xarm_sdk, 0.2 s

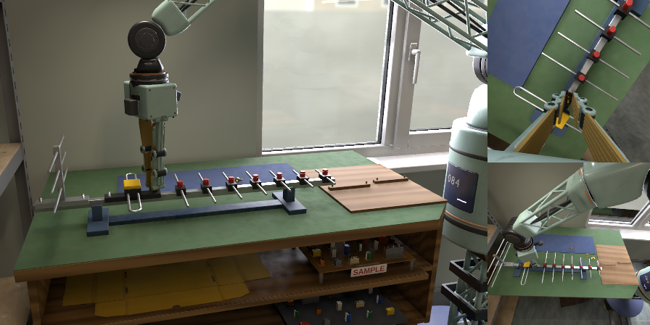R 985 -59 908, 0 0 -100, -42 91 0, 18. Base. Camera 1041 1078 1293, -23 -93 -29, -97 24 0
arm.set_servo_cartesian([985.0, -59.1, 907.9, 179.9, 0.0, -155.2])
arm.set_gripper_position(87)
base.move(0.0, 0.0, 0.0)

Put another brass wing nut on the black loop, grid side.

arm.set_servo_cartesian([980.4, -63.1, 927.9, 179.9, 0.0, -154.7])
base.move(0.1, 0.1, 0.0)
